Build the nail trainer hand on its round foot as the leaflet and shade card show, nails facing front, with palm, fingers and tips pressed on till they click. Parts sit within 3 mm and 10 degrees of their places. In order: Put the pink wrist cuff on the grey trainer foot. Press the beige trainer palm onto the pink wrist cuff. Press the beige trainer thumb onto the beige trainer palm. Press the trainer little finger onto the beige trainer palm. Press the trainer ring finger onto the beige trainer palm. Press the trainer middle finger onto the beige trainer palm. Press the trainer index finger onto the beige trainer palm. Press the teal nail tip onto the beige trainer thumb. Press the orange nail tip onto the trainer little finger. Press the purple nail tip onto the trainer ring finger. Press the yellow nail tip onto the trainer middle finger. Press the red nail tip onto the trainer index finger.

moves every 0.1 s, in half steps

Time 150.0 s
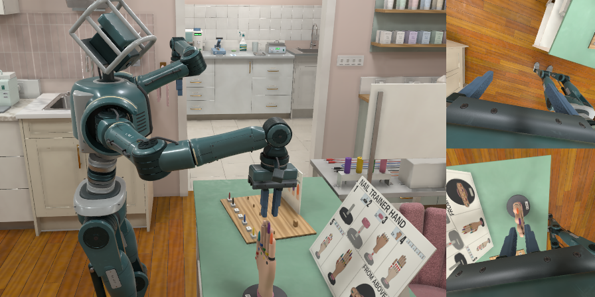C520 R531629497496600500403496476018e460592494 L452606748501600500515499401110e473562677

R499506556500498500500
R497532575
R497548585
R498556587501500498500
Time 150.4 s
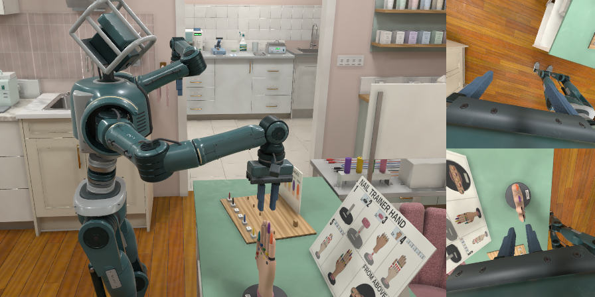C520 R530634512496600499403496476022e461594494 L452606748501600500515499401110e473562677

R498560587501498498500e510510506
R498560589
R498558589
R497556591501498498500
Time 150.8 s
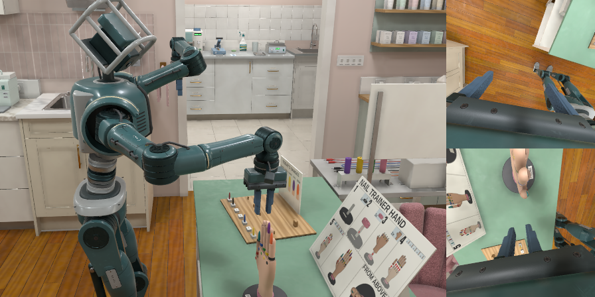C520 R530648532497600500403497475022e465597497 L452606748501600500515499401110e473562677

R497554591
R497556591
R496558589
R496554589502498500500
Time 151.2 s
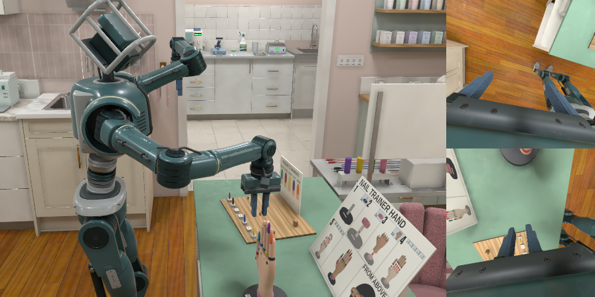C520 R529660552498600500403498474022e472602504 L452606748501600500515499401110e473562677

R497550591501498498500
R498548595
R497548593500498498500
R497556577
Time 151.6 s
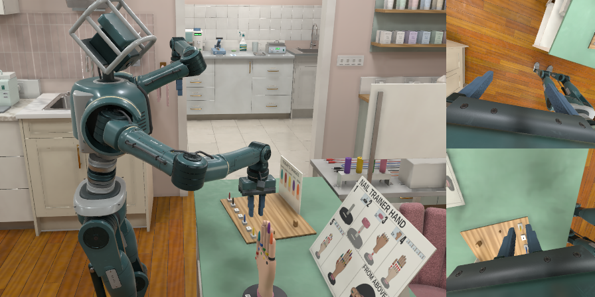C520 R528671572499600500404499473022e481608515 L452606748501600500515499401110e473562677

R499562558
R499558531502500500500e510522526
R500544510e502512510
R500524500
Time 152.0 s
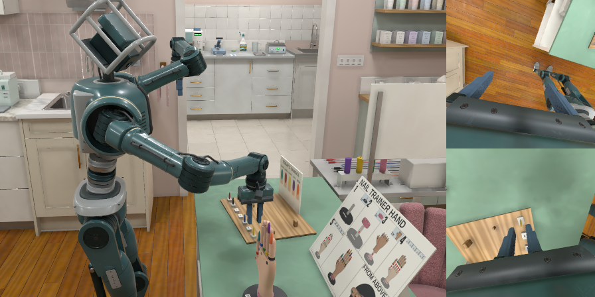C520 R528682580499600501404500473022e484613522 L452606748501600500515499401110e473562677

hold
hold
hold
hold
R498512500500498500500
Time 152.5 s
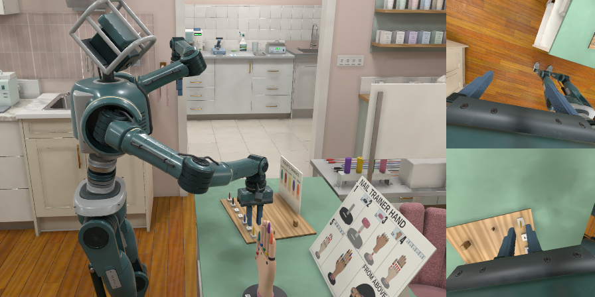C520 R528684580500600501404500472022e484614521 L452606748501600500515499401110e473562677

R498522499
R498528499
R500526500
R500516502
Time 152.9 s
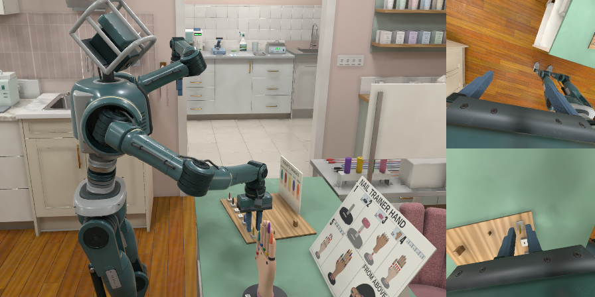C520 R528690580499600501404500472022e483616522 L452606748501600500515499401110e473562677

hold
R500500500
R500500498498500500478
hold
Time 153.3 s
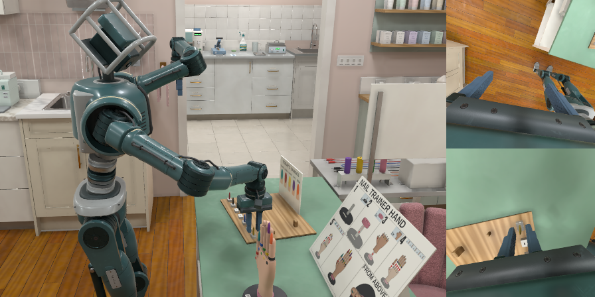C520 R528690580499600500404499471017e483616523 L452606748501600500515499401110e473562677

hold
hold
hold
hold
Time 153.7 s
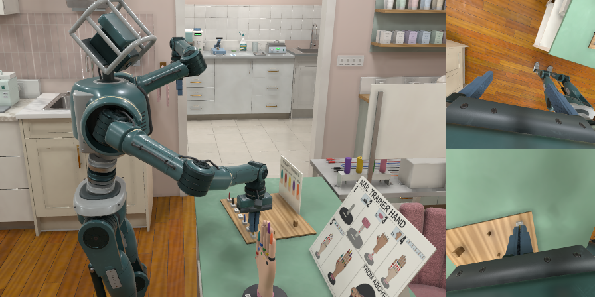C520 R528690580499600500404499471002e483616523 L452606748501600500515499401110e473562677

hold
hold
R500482502
R500462500
R501442487
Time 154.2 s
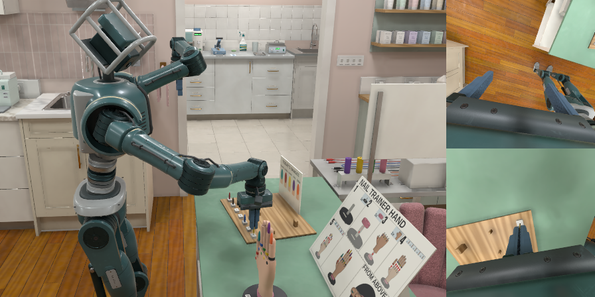C520 R528687580499600500404499472002e484615522 L452606748501600500515499401110e473562677

R499430471
R501432444
R502440421500502502500
R501446409
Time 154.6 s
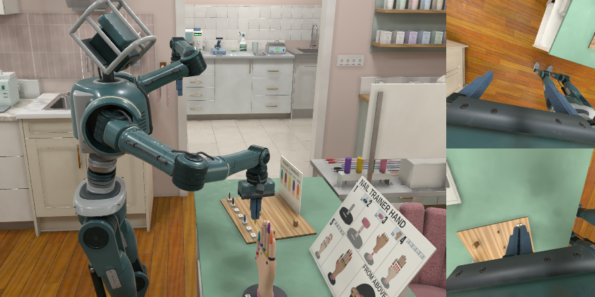C520 R528671569499600500404499472002e479608513 L452606748501600499515499401110e473562677

R501446409500502502500
R500442414
R503436415498502500500
R503438415499502502500
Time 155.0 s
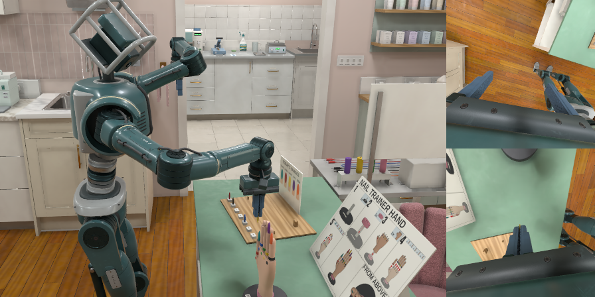C520 R528658549499600500404499473002e470601502 L452606748501600499515499401110e473562677

R503440415
R501438416
R501434418498502500500
R502432419
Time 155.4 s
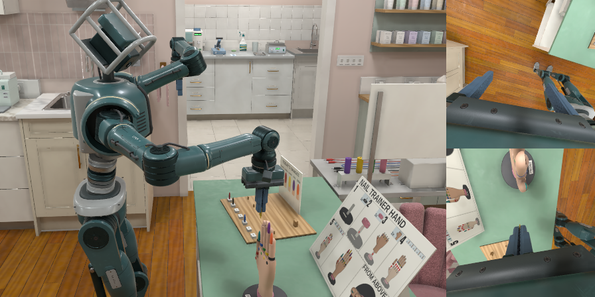C520 R529644531498600500403498474002e463596496 L452606748501600499515499401110e473562677

R502430421499502502500
R503430423
R503432423
R501440424500502500500
